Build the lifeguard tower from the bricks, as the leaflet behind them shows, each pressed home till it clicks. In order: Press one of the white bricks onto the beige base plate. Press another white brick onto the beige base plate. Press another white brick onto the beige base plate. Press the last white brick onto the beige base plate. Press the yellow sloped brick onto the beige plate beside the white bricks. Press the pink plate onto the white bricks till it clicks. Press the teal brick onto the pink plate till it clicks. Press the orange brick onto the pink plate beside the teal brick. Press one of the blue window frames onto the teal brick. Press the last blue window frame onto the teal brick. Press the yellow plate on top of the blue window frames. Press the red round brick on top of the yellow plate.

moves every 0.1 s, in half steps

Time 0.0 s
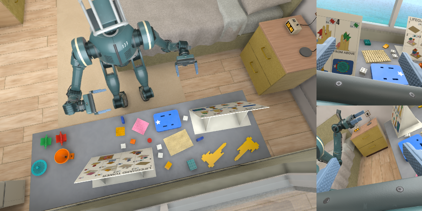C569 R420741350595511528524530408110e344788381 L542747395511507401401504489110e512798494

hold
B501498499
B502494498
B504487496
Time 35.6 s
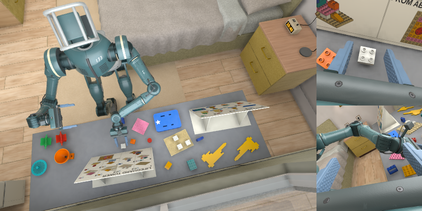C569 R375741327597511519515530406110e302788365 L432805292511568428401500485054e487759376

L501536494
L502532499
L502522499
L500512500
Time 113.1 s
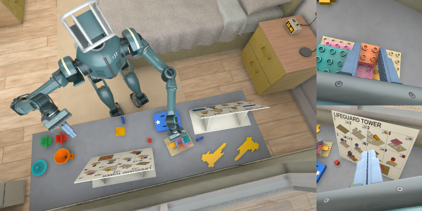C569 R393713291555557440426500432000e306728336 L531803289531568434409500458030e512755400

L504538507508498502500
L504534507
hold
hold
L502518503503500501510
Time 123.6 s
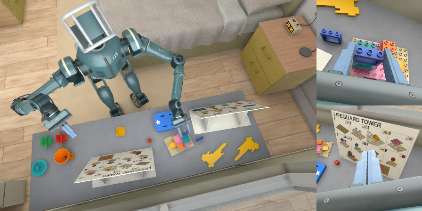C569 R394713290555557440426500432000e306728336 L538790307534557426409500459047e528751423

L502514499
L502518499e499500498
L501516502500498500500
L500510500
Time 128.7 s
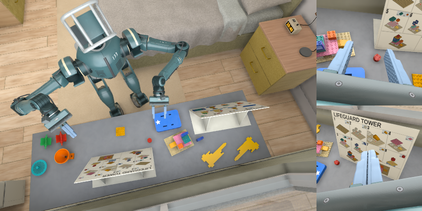C569 R393713290555557440426500432000e306728336 L496753325501558418400500499055e533734434

hold
hold
hold
B501502501
B502505502
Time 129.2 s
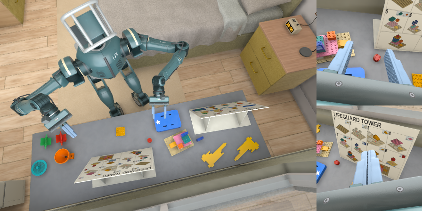C569 R394713290556557440426500432000e306728336 L496753325501557418400500499055e534734434

B504509504
B505512506
B507516507
B508519508
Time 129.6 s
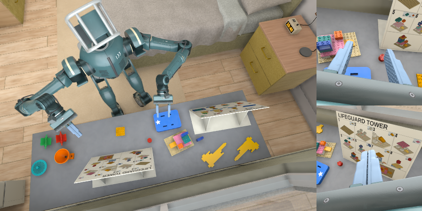C569 R401713291557557441428500431000e313728335 L503753327502557418400500498055e539734437

B509523510
B510525512
B512528513
B513530513
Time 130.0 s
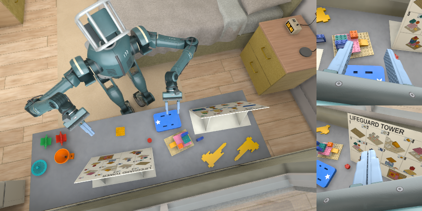C569 R418713293558557443430500429000e328728334 L518753332505557418400500494055e550734443

B514533514
B514535515
B515536516
B515537517
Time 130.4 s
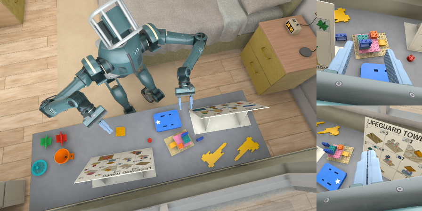C569 R437713296561557445433500426000e348728333 L536753339508557418400500490055e565734453

L500500500 B516538518
B516539518
B516539517
B516539517
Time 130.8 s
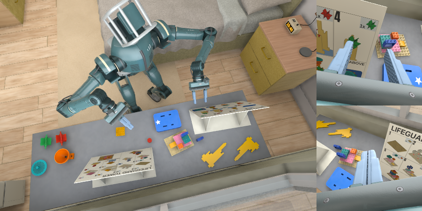C569 R466713301564557449437500422000e372728333 L562753350513557419401500485055e582734464

B516539517
B516538517
B515537516
B514535516
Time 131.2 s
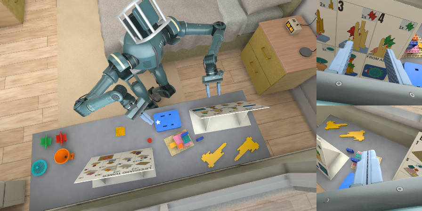C569 R490713307566557452441500419000e395728334 L583753361517557420402500480055e598734476

B514533515
B513531514
B512529513
B511527512
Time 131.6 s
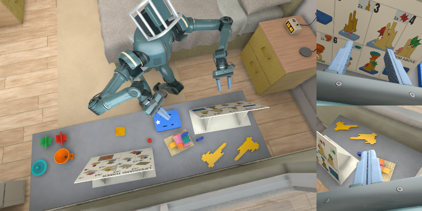C569 R508713312568557455445500417000e414728336 L599753370520557421403500476055e611734487

B510524511
B509521509
B507517508
B506514506
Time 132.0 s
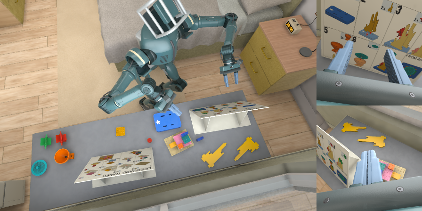C569 R522713317569557457447500415000e427728338 L612753378522557421404500473055e619734494

B504510505
B503507503
hold
hold
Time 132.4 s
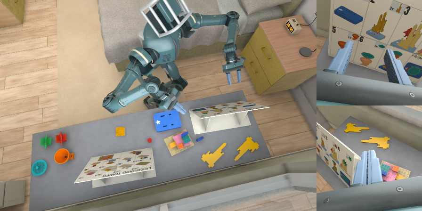C569 R528713320570557458448500414000e431728339 L617753381523557421404500472055e622734497

hold
hold
hold
R508516497501496502538
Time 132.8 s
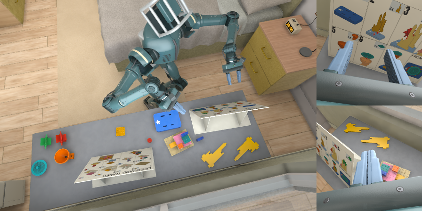C569 R528713320570557458448500414000e431728339 L616753381523557421404500472055e622734497

R516534492503490505500
R529558486505480508500
R539576483505474511500
R542590480506470513500
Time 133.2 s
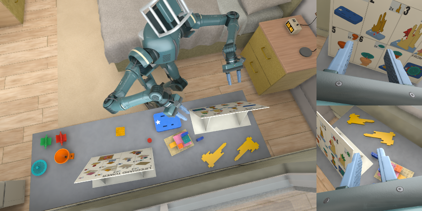C569 R534724317571563469460500408032e432731338 L616753381523557421404500472055e622734497

R542596480507468515500
R542600480504468514500
R539600480502468515500
R538598481502468515500
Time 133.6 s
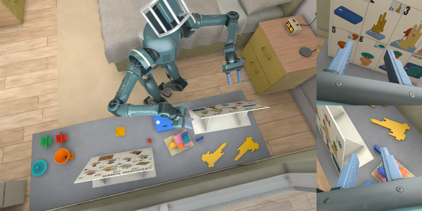C569 R543746312569571488483500401038e438736335 L616753381523557421404500472055e622734497

R537598484501468516500
R541598483501470516500e559522484
R546594483498472515500e569522485
R548590482497470514500e569524489
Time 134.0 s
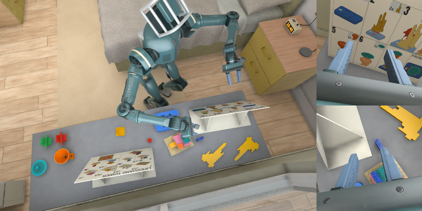C569 R552767309561579504506500400038e451741332 L616753381523557421404500471055e622734497

R545592481498468511500
R543592482498468511500
R541588486496470512500
R534578490494476513500
